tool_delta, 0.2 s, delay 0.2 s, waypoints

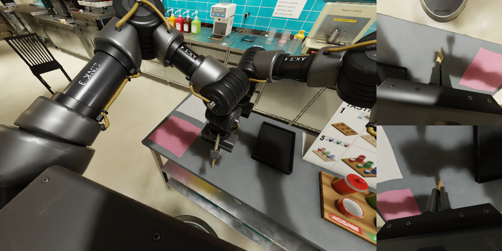R 209 454 424, 4 100 6, 85 0 -53, 8. L 110 454 265, 8 100 3, -85 5 53, 2. Base. Head 20 49. Camera 594, 0 75 66, 100 0 0

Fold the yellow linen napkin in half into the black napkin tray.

R501501499500500500498 L499500499500500500498 B500500500
